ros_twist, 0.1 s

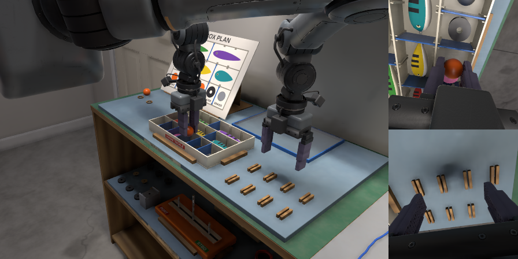R 447 -297 97, 0 0 -100, 1 -100 0, 93. L 373 -12 78, 0 1 -100, -100 0 0, 28. Base. Camera -153 -692 510, 56 70 -45, 78 -62 1

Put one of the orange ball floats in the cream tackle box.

right_twist: {linear: {x: 0.000, y: 0.000, z: 0.000}, angular: {x: 0.00, y: 0.00, z: 0.00}}
right_gripper: {position: 0.093}
left_twist: {linear: {x: 0.002, y: -0.001, z: -0.081}, angular: {x: 0.00, y: 0.00, z: 0.00}}
left_gripper: {position: 0.000}
cmd_vel: {linear: {x: 0.000, y: 0.000}, angular: {z: 0.00}}
